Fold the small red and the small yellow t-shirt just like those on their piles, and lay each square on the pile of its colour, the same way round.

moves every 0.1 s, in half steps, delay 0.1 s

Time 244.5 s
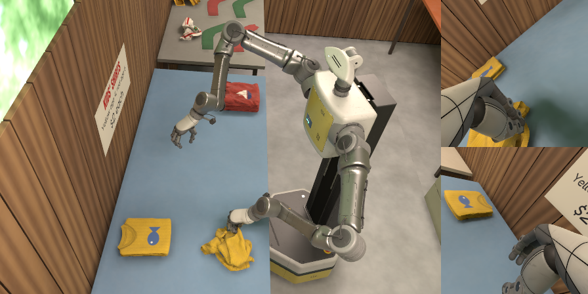C548 R478842564500600500410500456039t514523634i525578635m506579635r488579632e529749650 L538880479500600500599500486000t517456635i525450634m508445636r489449631e626801418

R506496516499498502500 L499468502t507453471
R505494522499496502500 L498456503500502500500t507453471
R506494528499494502500 L495444504t507453471
R508496531499494502500 L493436503500502500500t507453471
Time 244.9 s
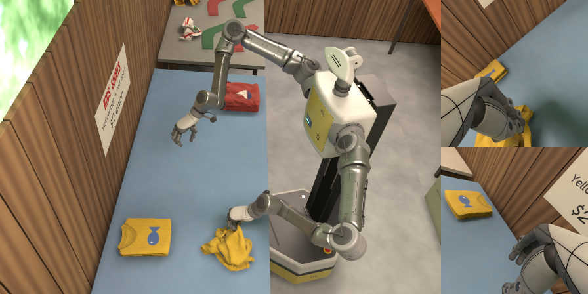C548 R478841567499600500411499454039t514523634i525578635m506579635r488579632e530748653 L538874479500600500599500485000t517456635i525450634m508445636r489449631e626796418

R507496533498494503500 L492434502499502497500t507453471
R509494534498494503500 L492434502499504497500t507453471
R510494533499494502500 L492434502500504500500t507453471
R510494533499494502500 L492432505t507453471
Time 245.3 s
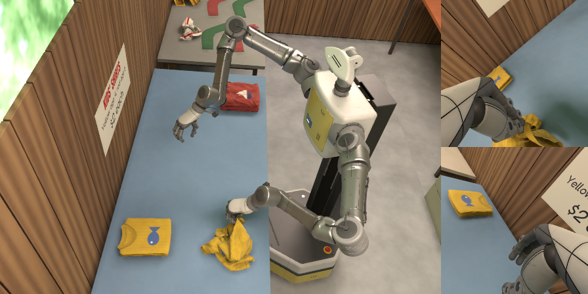C548 R480840574497600498414496450039t514523634i525578635m506579635r488579632e534749663 L535858479500600500599500483000t517456635i525450634m508445636r489449631e625784417

R512496534498492503500 L491432504500504500500t507453471
R513496535498492503500 L491434504t507453471
R513498535498492503500 L491434504500504500500t507453471e492456505
R513498535498492503500 L491432504500506500500t507453471
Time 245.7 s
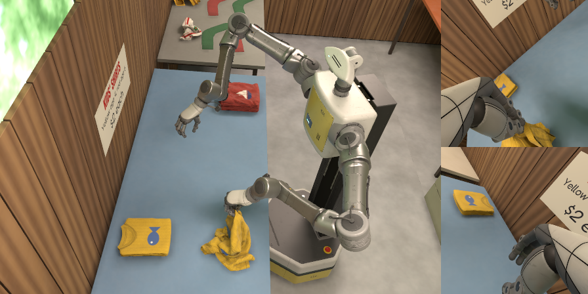C548 R482839581495600497417494445039t514523634i525578635m506579635r488579632e538750672 L533844479500600500598500481000t517456635i525450634m508445636r489449631e625774417

R512498536498492503500 L488432504t507453471
R515498536496490502500e521504530 L488434504498504499500t507453471
R515498536496490502500e523502531 L488434507498506499500t507453471
R515498536498490503500e523506531 L487436513500506500500t507453471
